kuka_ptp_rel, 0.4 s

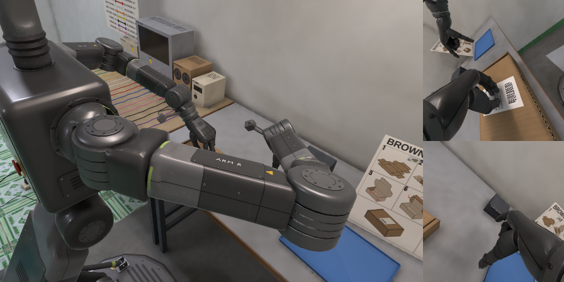R joints 88 62 -105 106 51 -48 57, 510 -280 953, 1 0 -100, 100 8 1, 72, tips 15 -12 123, 15 106 123, 6 43 74, -10 40 66, -21 39 59. L joints 74 30 -99 100 76 -36 -13, 419 -13 892, 9 -4 -100, -13 99 -5, 11, tips 15 -34 124, 24 -60 125, 6 -60 125, -10 -41 66, -21 -39 60. Torso joints 366. Base. Camera -112 -578 1555, 56 55 -61, 73 -68 6

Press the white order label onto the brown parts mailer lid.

R: PTP_REL {A1 -0.03, A2 0.09, A3 0.01, A4 0.27, A5 -0.24, A6 -0.10, A7 0.23}
R: GRIP(72.3)
L: PTP_REL {A1 1.14, A2 -2.18, A3 0.53, A4 -6.07, A5 7.19, A6 -0.17, A7 -7.13}
L: GRIP(11.5)
